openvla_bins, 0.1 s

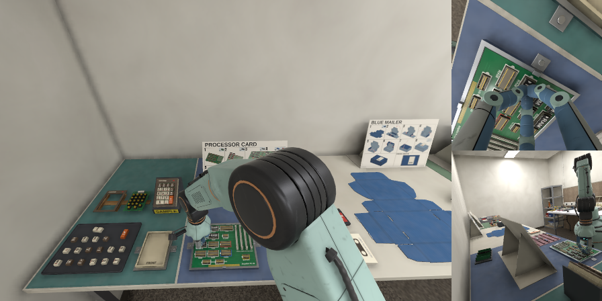R -98 351 650, 0 83 56, -3 -56 83, 0, tips 0 -6 147, 5 4 147, -6 4 147. Base. Camera 691, 0 -83 -56

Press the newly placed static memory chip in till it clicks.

129 122 124 128 128 128 6 128 128 128 128 128 128 128 128 128 128 128 128
